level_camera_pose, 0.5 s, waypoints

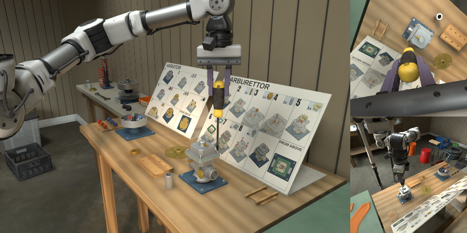R 113 179 748, 1 100 1, -98 1 20, 31. Base. Camera 462, -1 32 95, 100 3 0
R528545437501600501402501520031 B500500500

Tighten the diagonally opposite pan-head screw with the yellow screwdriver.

R528545438501600501439502421022
